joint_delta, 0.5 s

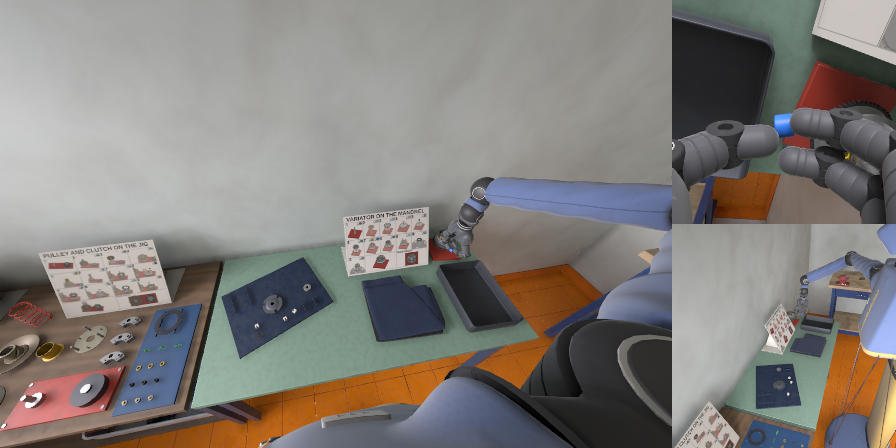R joints 76 79 -102 95 -62 -16 103, 616 -740 935, 9 -18 -98, 100 4 8, 3, tips 0 -15 159, 15 13 161, -15 7 159. Torso joints 914. Base. Camera 133 -35 1735, 69 -21 -69, -29 -96 -1

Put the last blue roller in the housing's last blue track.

R499438515322518546571497t500503499i500494497m500500500 T498 B500500500
